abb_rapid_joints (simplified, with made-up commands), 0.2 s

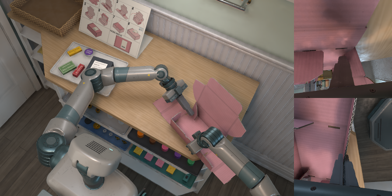R joints 90 58 -83 133 -90 77 6, 484 -194 902, 15 28 -95, -94 34 -5, 3. L joints 74 21 -74 82 -66 57 -51, 640 -109 894, -13 -81 -57, 99 -16 0, 0. Torso joints 598. Base. Camera -110 -291 2224, 45 27 -85, 54 -84 2
T_ROB_R: MoveAbsJ [89.5,57.5,-82.9,132.9,-90.3,76.9,5.5], v10, fine, tool0;
T_ROB_R: g_MoveTo 2.5;
T_ROB_L: MoveAbsJ [74.2,21.4,-74.5,82.2,-66.0,57.5,-51.1], v10, fine, tool0;
T_ROB_L: g_MoveTo 0.0;
Set_torso [598.0];
Set_base [0.0,0.0,0.0];

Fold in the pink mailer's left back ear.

T_ROB_R: MoveAbsJ [88.4,57.6,-83.5,132.7,-91.3,76.2,5.3], v30, fine, tool0;
T_ROB_R: g_MoveTo 0.0;
T_ROB_L: MoveAbsJ [74.3,17.5,-74.4,77.4,-65.9,58.3,-53.1], v150, fine, tool0;
T_ROB_L: g_MoveTo 1.1;
Set_torso [597.0];
